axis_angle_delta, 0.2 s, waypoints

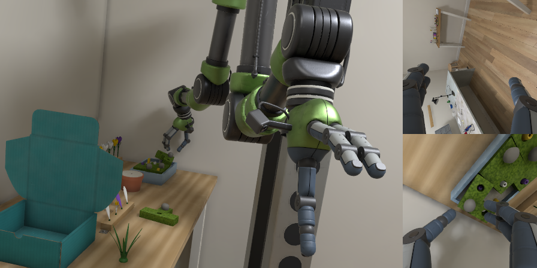R 176 -657 115, 25 -7 -96, 85 49 19, 46, tips 0 -32 145, 12 31 146, -12 31 146. L 81 710 389, 1 83 -56, 2 -56 -83, 126, tips 0 75 145, 12 -74 147, -12 -74 147. Base. Camera 279 1119 534, -12 -97 -19, -99 10 12

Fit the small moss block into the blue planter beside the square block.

right position: -0.4 0.0 0.0; rotation: -0.55 -0.70 0.45 4.5; gripper: 4.6; thumb: 0.0 0.0 0.0; index: 0.0 0.0 0.0; middle: 0.0 0.0 0.0
left position: 0.0 0.0 0.0; rotation: 0.49 0.54 -0.69 0.6
base: 0.0 0.0 0.0
